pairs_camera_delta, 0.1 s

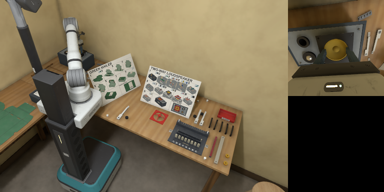R -614 -422 1955, -5 74 67, 88 36 -33, 65. Base. Camera 2012, 5 -73 -68

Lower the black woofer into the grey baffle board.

position x=+0 y=+6 z=+5 grip=+4 | base forward=+0 left=+0 turn_left=+0.0
